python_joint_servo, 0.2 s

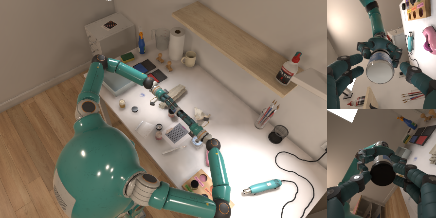R joints 70 70 -47 111 -13 36 -119, 472 -33 261, 1 100 -1, 51 -1 -86, 33, tips 0 -25 144, 12 25 146, -12 25 146. L joints 98 75 -87 110 25 37 37, 473 17 256, -1 -100 0, 34 0 -94, 60, tips 0 39 145, 12 -38 146, -12 -38 146. Torso joints 401. Base. Camera -59 -478 1305, 38 42 -82, 77 -64 3
right.servo_j([1.216, 1.230, -0.824, 1.935, -0.233, 0.625, -2.081])
right.gripper.move(0.033)
right.move_thumb(0.000, -0.025, 0.144)
right.move_index(0.012, 0.025, 0.146)
right.move_middle(-0.012, 0.025, 0.146)
left.servo_j([1.719, 1.312, -1.511, 1.927, 0.435, 0.653, 0.653])
left.gripper.move(0.060)
left.move_thumb(0.000, 0.039, 0.145)
left.move_index(0.012, -0.038, 0.146)
left.move_middle(-0.012, -0.038, 0.146)
torso.move(0.401)
base.move(0.000, 0.000, 0.000)

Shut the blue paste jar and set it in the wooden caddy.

right.servo_j([1.215, 1.230, -0.824, 1.934, -0.233, 0.626, -2.082])
right.gripper.move(0.018)
right.move_thumb(0.000, 0.006, 0.130)
right.move_index(0.012, 0.001, 0.138)
right.move_middle(-0.012, -0.002, 0.136)
left.servo_j([1.718, 1.310, -1.510, 1.928, 0.436, 0.648, 0.652])
left.move_thumb(0.000, 0.040, 0.145)
